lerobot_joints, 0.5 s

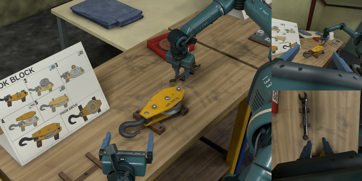R joints 112 38 -126 100 -81 81 154, 454 -253 93, -8 -27 -96, -98 17 4, 36. L joints 14 47 18 95 -53 86 -54, 438 320 261, 28 -96 -7, -95 -29 7, 110. Torso joints 413. Base. Camera 140 946 996, 31 -71 -63, -91 -40 0
{"right_j1.pos": 111.5, "right_j2.pos": 37.7, "right_j3.pos": -126.1, "right_j4.pos": 99.5, "right_j5.pos": -81.2, "right_j6.pos": 81.4, "right_j7.pos": 154.4, "right_grip.pos": 33, "left_j1.pos": 14.5, "left_j2.pos": 47.2, "left_j3.pos": 17.9, "left_j4.pos": 95.1, "left_j5.pos": -52.7, "left_j6.pos": 86.1, "left_j7.pos": -54.4, "left_grip.pos": 100, "t1.pos": 413.4, "forward.pos": 0.0, "left.pos": 0.0, "turn_left.pos": 0.0}

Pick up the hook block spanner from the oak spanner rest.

{"right_j1.pos": 102.2, "right_j2.pos": 35.9, "right_j3.pos": -129.1, "right_j4.pos": 86.0, "right_j5.pos": -93.1, "right_j6.pos": 94.0, "right_j7.pos": 156.1, "right_grip.pos": 33, "left_j1.pos": 14.4, "left_j2.pos": 47.2, "left_j3.pos": 17.9, "left_j4.pos": 95.1, "left_j5.pos": -52.7, "left_j6.pos": 86.2, "left_j7.pos": -54.5, "left_grip.pos": 100, "t1.pos": 413.9, "forward.pos": 0.0, "left.pos": -0.1, "turn_left.pos": 0.0}
